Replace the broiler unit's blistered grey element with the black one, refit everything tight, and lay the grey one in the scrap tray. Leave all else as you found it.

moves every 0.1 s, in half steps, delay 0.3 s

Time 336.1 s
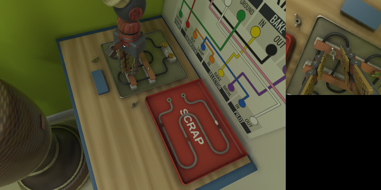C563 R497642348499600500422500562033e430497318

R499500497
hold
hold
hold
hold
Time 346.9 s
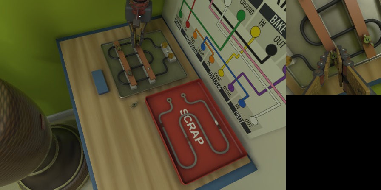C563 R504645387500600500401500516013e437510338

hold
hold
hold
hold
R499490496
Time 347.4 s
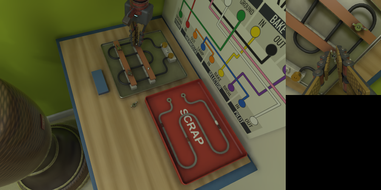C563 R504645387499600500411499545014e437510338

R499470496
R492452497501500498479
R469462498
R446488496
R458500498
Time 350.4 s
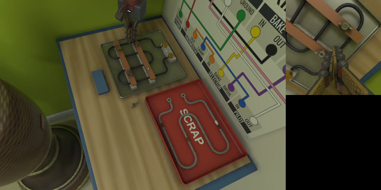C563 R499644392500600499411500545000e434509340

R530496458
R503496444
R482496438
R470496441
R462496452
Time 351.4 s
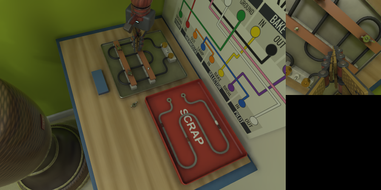C563 R504644378500600501411500545000e436506333

hold
R501496496
R497496501
R492496523
R492496548
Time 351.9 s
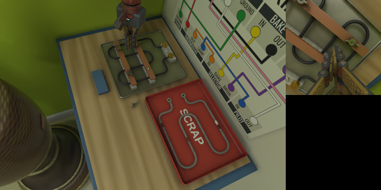C563 R498644381500600500411500545000e433505334

R505496559
R522498552
R542498538
R552496521
R556496497
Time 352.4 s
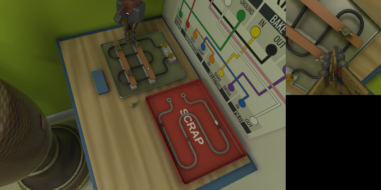C563 R497644389500600500411500545000e433508339

R551496476
R528496457
R500496445
R480496438
R468496440
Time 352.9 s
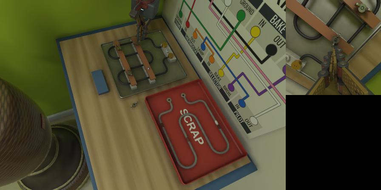C563 R511644393499600500411499545000e441514341

R462496451
R456498468
R450498497
R452500523
R463498544
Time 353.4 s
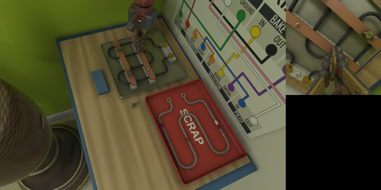C563 R506644379500600501411500545000e438508334

R483496555
R507494558
R524498551
R542496538
R552496521
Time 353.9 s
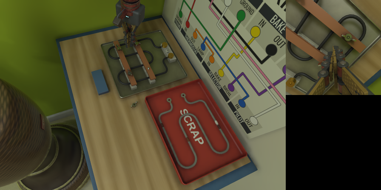C563 R497644386500600500411500545000e433506337

R556496497
R549496475
R526496456
R501496443
R480496438
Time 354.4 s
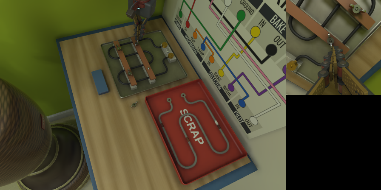C563 R508645395499600500411499545000e440514342

R468496440
R462496452
R458496468
R470486483
R487476493
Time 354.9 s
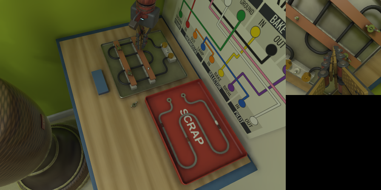C563 R508644381500600501411499545000e439509335

R500470506
R502474520500500500533
R503484539
R504494550
R502498537
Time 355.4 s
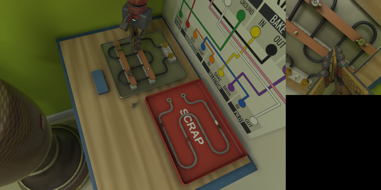C563 R503641378500600500411500545000e434504332

R500496513
hold
hold
hold
hold
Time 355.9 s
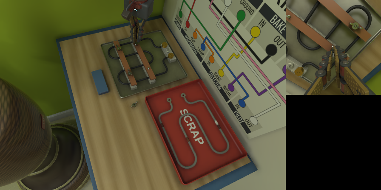C563 R504639388500600500411500545009e435507337

hold
hold
hold
hold
R499496497
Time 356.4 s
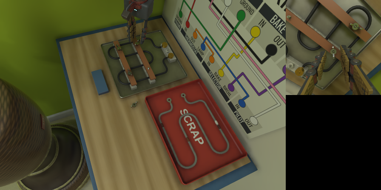C563 R504639387500600500411500545033e435507337

R499502497
R499512497
R499520497
R499520497
R499516497500500500475
R499510497
hold
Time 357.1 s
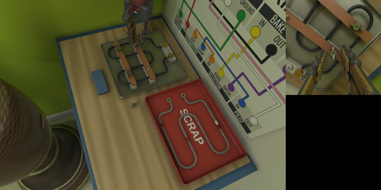C563 R504642387500600500411500545033e436508337

hold
R497496497
hold
hold
hold
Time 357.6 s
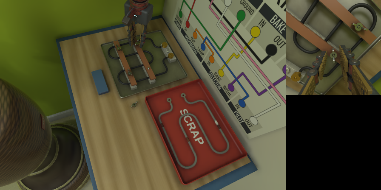C563 R504645387500600500411500545022e437510338

hold
R498496499500542500500
R499496497500582500500
R499496497502598501500
R498496499502598501500
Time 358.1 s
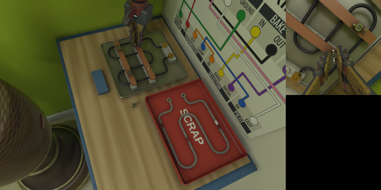C563 R504645387500600500411500545013e437510338

R498496499502598501500
R498496499502600501500
R498496499502600501500
R500496500503598499500
R500496500503598499500
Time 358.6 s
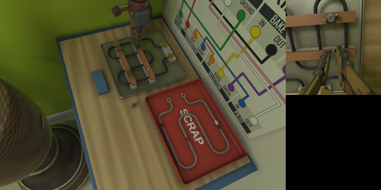C563 R504645387500600500475500597013e437510338

R501496498503596499500
R501496498502584501500
R501496498500570500500
R501496498501562498500
R501496498501562498500
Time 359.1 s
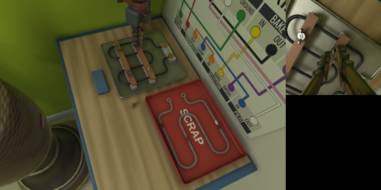C563 R504645387500600500561500579014e437510338

R501496498503562499500
R501496498503560499500
R499496497501546498500
R499496497500490500500
hold
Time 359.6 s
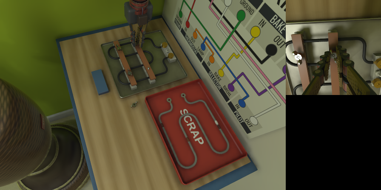C563 R503645387500600500595501531013e437510338

R499496497
hold
hold
R499496497501500498519
hold
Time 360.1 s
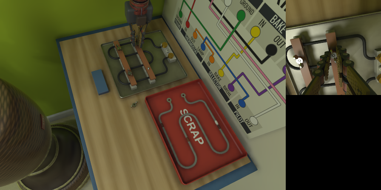C563 R503645387499600500597501525013e437510338

hold
hold
hold
hold
hold
hold
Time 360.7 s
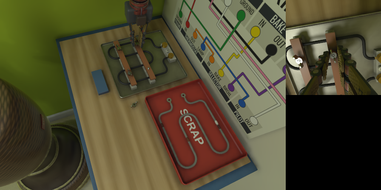C563 R504645387500600500597500525023e437510338

R499492497
R499474497
R498454493501496498500
R498452470501474498500
R496464439500448500500
